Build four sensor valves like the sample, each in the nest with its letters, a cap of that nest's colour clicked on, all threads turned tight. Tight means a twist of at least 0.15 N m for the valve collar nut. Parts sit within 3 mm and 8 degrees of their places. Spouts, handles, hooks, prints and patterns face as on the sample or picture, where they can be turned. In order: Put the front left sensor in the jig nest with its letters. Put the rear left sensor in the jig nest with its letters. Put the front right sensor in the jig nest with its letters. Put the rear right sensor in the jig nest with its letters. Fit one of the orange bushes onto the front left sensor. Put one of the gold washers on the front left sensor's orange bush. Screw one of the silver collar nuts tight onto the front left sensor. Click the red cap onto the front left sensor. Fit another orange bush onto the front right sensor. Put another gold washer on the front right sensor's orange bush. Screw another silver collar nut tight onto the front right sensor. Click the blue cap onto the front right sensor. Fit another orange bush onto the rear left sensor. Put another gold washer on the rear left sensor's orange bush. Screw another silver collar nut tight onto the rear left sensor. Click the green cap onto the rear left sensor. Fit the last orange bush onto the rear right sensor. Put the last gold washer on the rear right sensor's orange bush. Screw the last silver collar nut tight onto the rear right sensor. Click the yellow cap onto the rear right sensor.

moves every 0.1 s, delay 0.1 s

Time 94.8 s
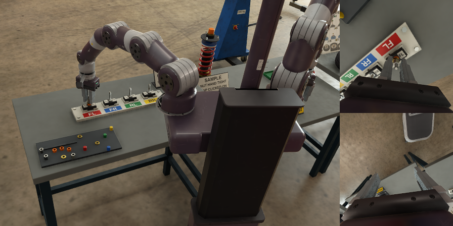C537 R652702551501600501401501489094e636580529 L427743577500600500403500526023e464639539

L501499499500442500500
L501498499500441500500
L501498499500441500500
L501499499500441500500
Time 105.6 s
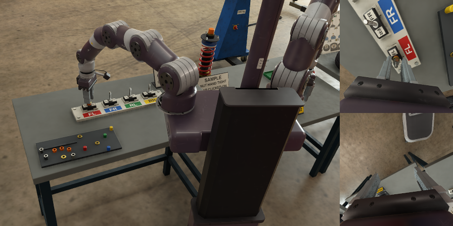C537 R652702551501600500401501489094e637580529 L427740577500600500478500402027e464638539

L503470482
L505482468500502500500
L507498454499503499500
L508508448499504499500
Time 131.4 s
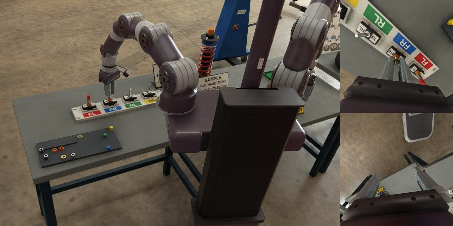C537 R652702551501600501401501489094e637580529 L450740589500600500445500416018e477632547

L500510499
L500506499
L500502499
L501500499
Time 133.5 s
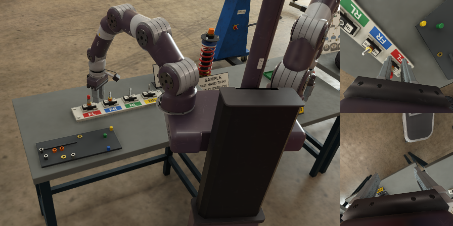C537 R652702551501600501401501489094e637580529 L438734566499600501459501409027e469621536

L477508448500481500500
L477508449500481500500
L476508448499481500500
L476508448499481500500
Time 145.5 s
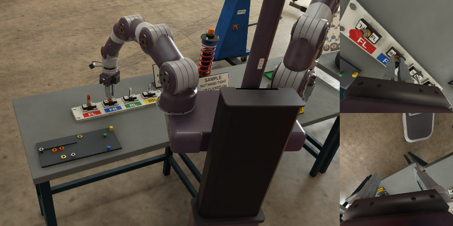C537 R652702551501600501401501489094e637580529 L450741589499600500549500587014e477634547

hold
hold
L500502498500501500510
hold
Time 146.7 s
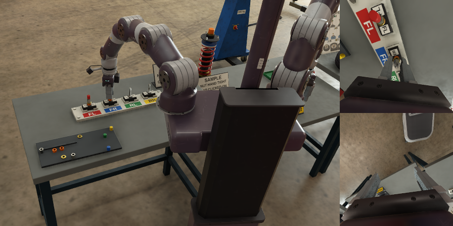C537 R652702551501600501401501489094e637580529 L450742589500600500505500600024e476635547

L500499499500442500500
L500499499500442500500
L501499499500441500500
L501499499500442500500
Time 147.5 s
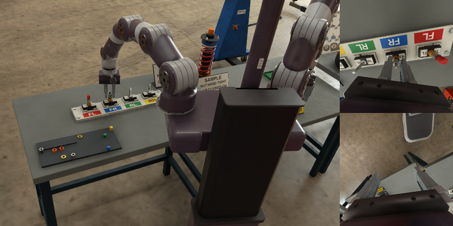C537 R652702551501600501401501489094e637580529 L450742589500600500403500477024e477634547

L501499499500442500500
L501499499500442500500
L500499499500442500500
L500498499500442500500
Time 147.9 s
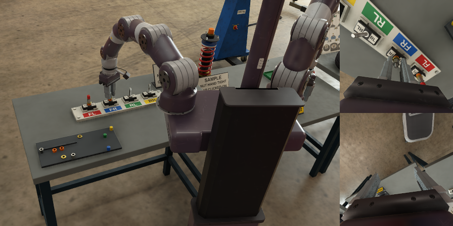C537 R652702551501600501401501489094e637580529 L450742589500600500456500410024e477635547

L500499499500441500500
L500499499500442500500
L500499499500442500500
L501499500500442500500
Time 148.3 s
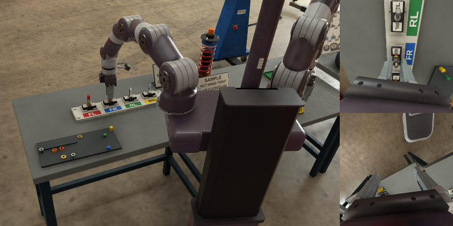C537 R652702551501600501401501489094e637580529 L450742589500600500530500405024e476635547

L501499500500441500500
L500499499500441500500
L500499499500455501500
L500499499500478501500
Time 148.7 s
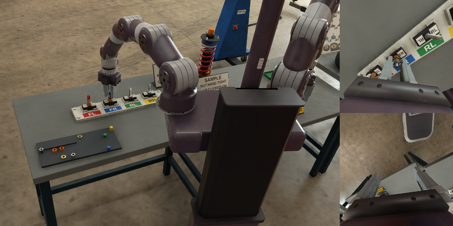C537 R652702551501600501401501489094e637580529 L450742589500600500595500470024e476635547

L501499499500494500485
hold
hold
L500499499
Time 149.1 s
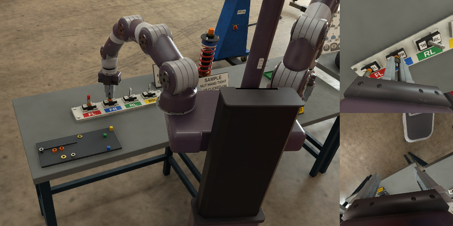C537 R652702551501600501401501489094e637580529 L450742589500600500598500481013e477635547

L500499499501514500500
L500499499501537500500
L500499499500553500500
L500499499500558500500
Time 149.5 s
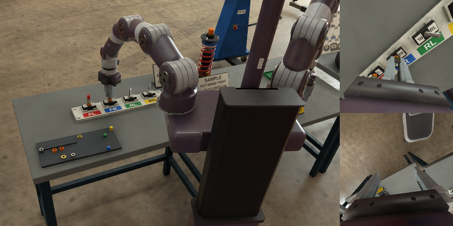C537 R652702551501600501401501489094e637580529 L450742589500600501585500447013e476634547

L501499499500559500500
L501499499500559500500
L500499499500559499500
L500499499500559499500
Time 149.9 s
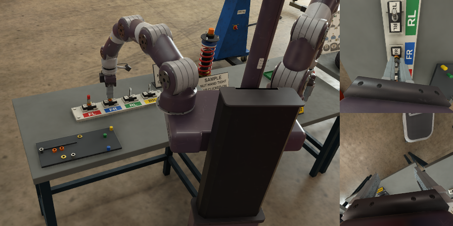C537 R652702551501600501401501489094e637580529 L450742589500600500514500401013e477634547

L500499499501559500500
L501500499501559500500
L501500499500559500500
L500499499500560500500
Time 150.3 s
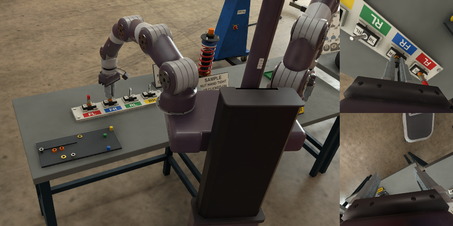C537 R652702551501600501401501489094e637580529 L450742589500600500432501426013e476635547

L500499499500560500500
L500500499500559500500
L500500499500559500500
L500500499500559500500
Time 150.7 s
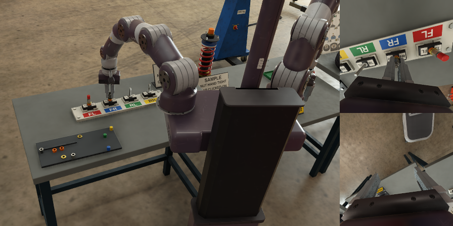C537 R652702551501600500401501489094e637580529 L450742589500600500400500496013e477635547

L500500499500559500500
L500500499500559500500
L500500499500559500500
L500500499500559500500
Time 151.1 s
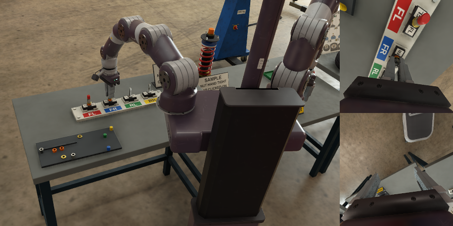C537 R652702551501600501401501489094e637580529 L450742589500600499442500581013e477635547

L500500499501559500500
L500500499501559500500
L500500500500559500500
L500500500500559500500
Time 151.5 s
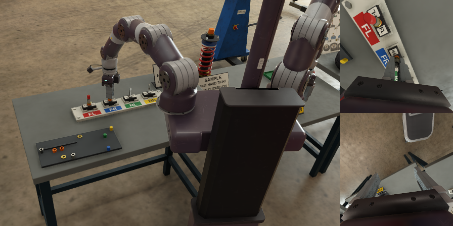C537 R652702551501600501401501489094e637580529 L450742589500600500525500597013e477635547

L500500500501547500500
L500500499501523500500
hold
hold
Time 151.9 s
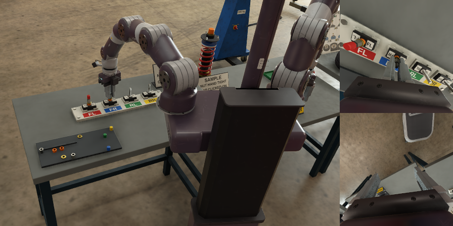C537 R652702551501600501401501489094e637580529 L450742589499600500571500570013e477635547

L500500499500499500510
hold
L500500499500500500500
hold
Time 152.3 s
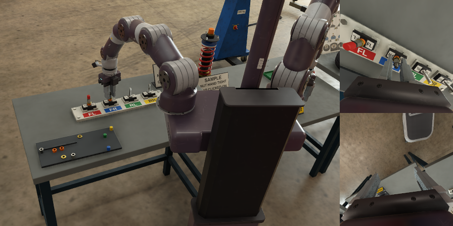C537 R652702551501600500401501489094e637580529 L450742589500600500571500571023e477635547

L500499499500496500500
L500498499500476500500
L500498499500454500500
L501499500500444500500
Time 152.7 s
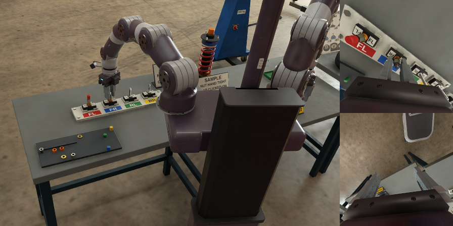C537 R652702551501600501401501489094e637580529 L450742589500600500552500585023e477635547

L501499500500441500500
L500499499500441500500
L500499499500442500500
L500499499500442500500
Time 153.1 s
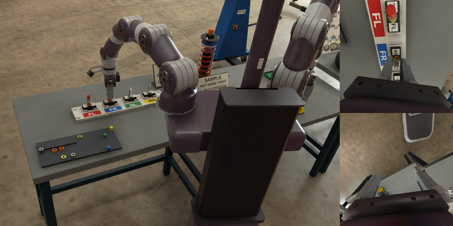C537 R652702551501600500401501489094e637580529 L450742589500600500468500595023e477635547

L501499499500442500500
L501499499500442500500
L500499499500442500500
L500499499500442500500
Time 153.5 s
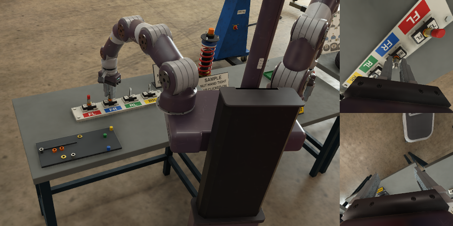C537 R652702551501600501401501489094e637580529 L450742589500600501407500537023e477635547

L500499499500441500500
L501499499500442500500
L501499499500442500500
L501499499500442500500
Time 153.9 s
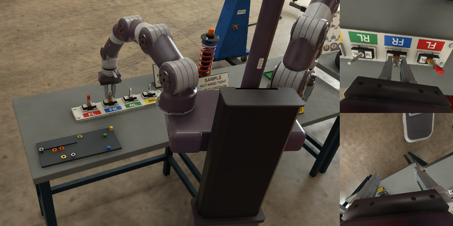C537 R652702551501600501401501489094e637580529 L450742589500600501412500452023e477635547

L500498499500442500500
L500498499500441500500
L500499499500441500500
L500499499500442500500
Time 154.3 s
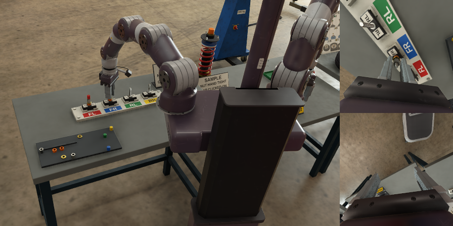C537 R652702551501600501401501489094e637580529 L450742589500600500480500402023e477635547

L500499499501442500500
L500499499501442500500
L501499499500441500500
L501499499500441500500
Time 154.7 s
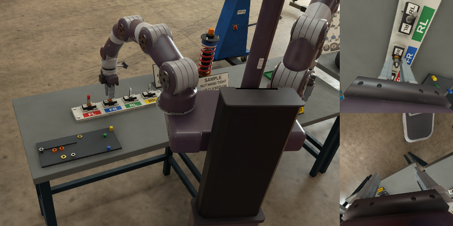C537 R652702551501600501401501489094e637580529 L450742589500600501562501421023e477635547

L501499499500446500500
L500499499500466500500
L500499499500487500485
hold
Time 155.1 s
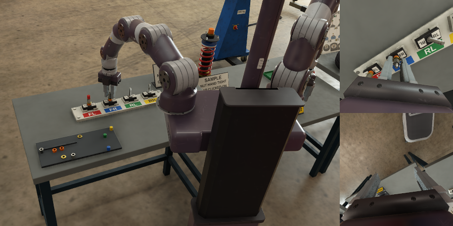C537 R652702551501600501401501489094e637580529 L450742589500600500596500473021e477635547

hold
hold
L500499499500504500500
L500499500500521500500
L500499500501540500500
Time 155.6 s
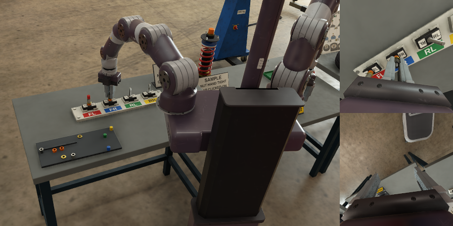C537 R652702551501600501401501489094e637580529 L450742589500600500596500472013e477635547

L501499499501552500500
L501499499500557500500
L500499499500560500500
L500499499500560499500
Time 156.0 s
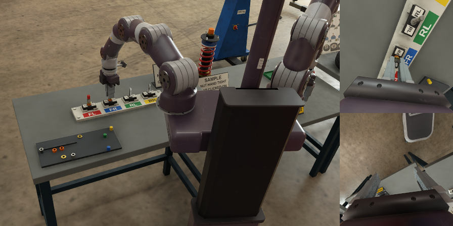C537 R652702551501600501401501489094e637580529 L450742589500600501563501423013e477635547

L500499499500560499500
L500499499500560500500
L500500499501560500500
L501500499501560500500
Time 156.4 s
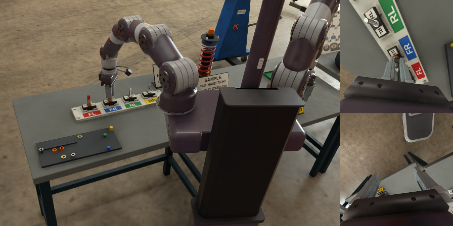C537 R652702551501600501401501489094e637580529 L450742589500600500468500405013e476635547

L501500499500560500500
L501500499500560500500
L500500499500560499500
L500500499500559499500
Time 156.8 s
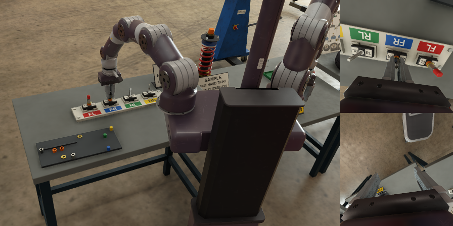C537 R652702551501600501401501489094e637580529 L450742589500600500406500465013e477635547

L500500499500559500500
L500500499500560500500
L500500499500560500500
L500500499501560500500
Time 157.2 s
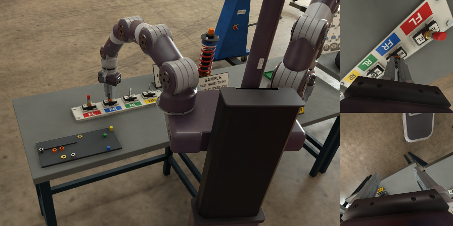C537 R652702551501600501401501489094e637580529 L450742589500600499414501551013e477636547

L500500499501560500500
L500500499500560500500
L500500499500560500500
L500500499501559500500
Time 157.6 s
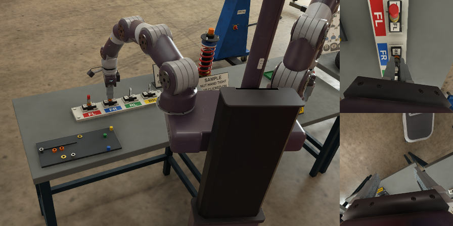C537 R652702551501600501401501489094e637580529 L450742589500600500475500597013e477635547

L500500499501556500500
L500500500500549500500
L500500500500530500500
hold
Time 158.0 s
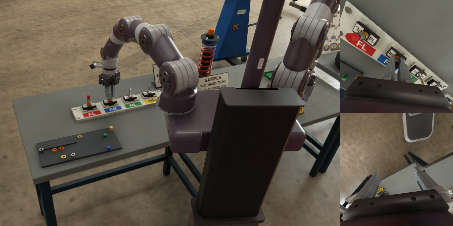C537 R652702551501600501401501489094e637580529 L450742589500600500556500583013e477635547

hold
hold
L500500499500500500510
hold
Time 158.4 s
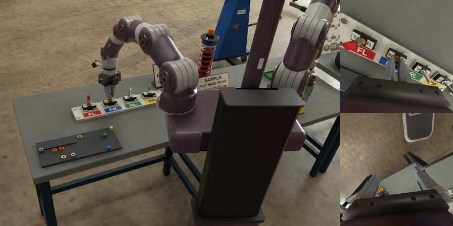C537 R652702551501600501401501489094e637580529 L450742589500600500570500571013e477635547

hold
hold
L500499499501486500500
L500499499501463500500
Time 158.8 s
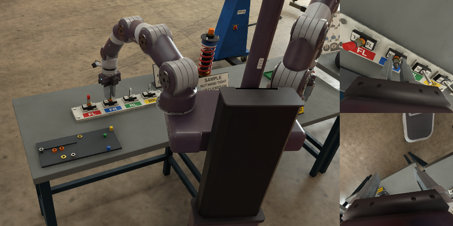C537 R652702551501600500401501489094e637580529 L450742589500600500570500571023e477635547

L500498499500448500500
L500498500500443500500
L500499500500442500500
L501499499500441500500
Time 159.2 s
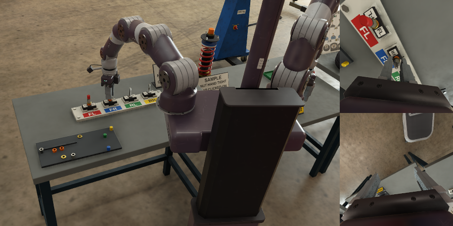C537 R652702551501600501401501489094e637580529 L450742589500600501510499600023e477635547

L501499499500441500500
L501499499500442500500
L500499499500442500500
L500499499500441500500
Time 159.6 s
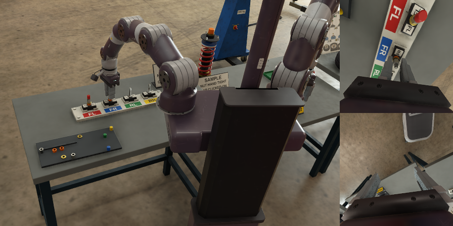C537 R652702551501600501401501489094e637580529 L450742589500600501430499572023e477635547

L500499499500442500500
L500499499500442500500
L500498499500441500500
L501498499500441499500
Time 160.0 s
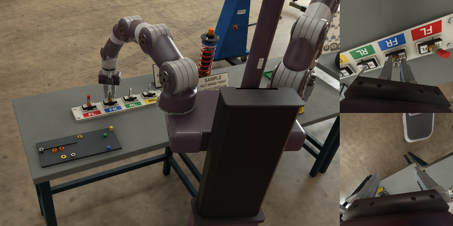C537 R652702551501600501401501489094e637580529 L450742589499600501400499492023e477635547

L501499499500442499500
L500499499500442500500
L500499499500441500500
L501499499500441500500
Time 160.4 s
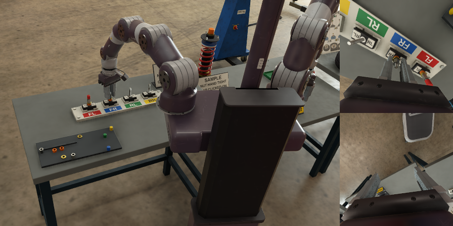C537 R652702551501600501401501489094e637580529 L450742589500600500442500419023e477635547

L500499499500442500500
L500499499500442500500
L500499499500442500500
L501499499500442500500
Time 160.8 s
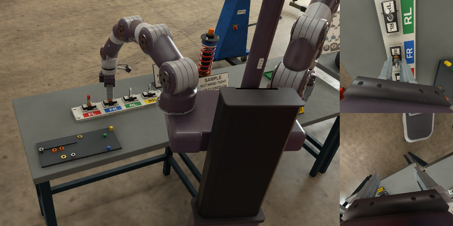C537 R652702551501600501401501489094e637580529 L450742589500600500525500403023e477635547

L501499499500442500500
L500499499500442500500
L500499499500454501500
L500499499500478501500
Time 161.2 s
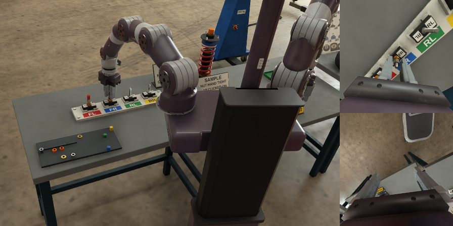C537 R652702551501600501401501489094e637580529 L450742589500600500590500457023e476635547

L501499500500494500485
hold
L500499499
hold
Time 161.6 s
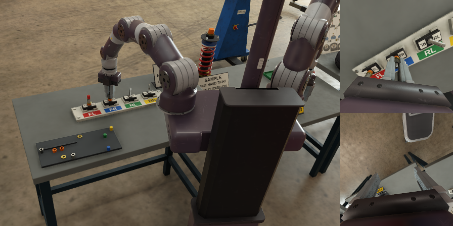C537 R652702551501600501401501489094e637580529 L450742589500600500597500476013e477635547

L500499499501514500500
L501499499501537500500
L501499499500552500500
L500499499500557500500
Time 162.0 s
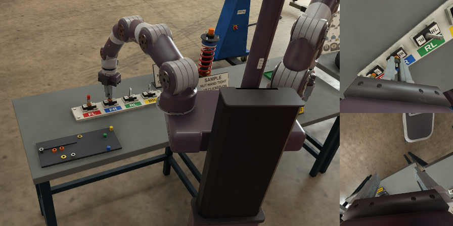C537 R652702551501600501401501489094e637580529 L450742589500600501588501452013e477635547

L500499500500558500500
L500499499500559499500
L500499499500559499500
L500500499501558500500
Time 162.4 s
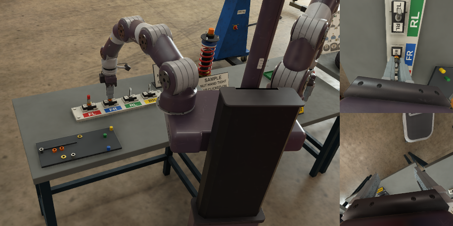C537 R652702551501600501401501489094e637580529 L450742589500600500531500405013e477635547

L501500499501558500500
L501500499500559500500
L500500499500558500500
L500500499500558500500
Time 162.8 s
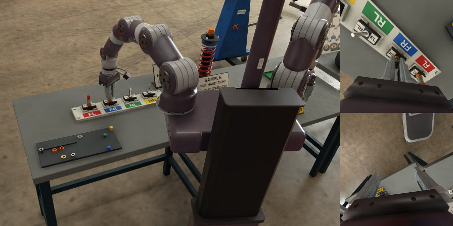C537 R652702551501600501401501489094e637580529 L450742589500600500438500421013e477635547

L500500499500558500500
L500500499500559500500
L500500499500559499500
L500500499500558500500
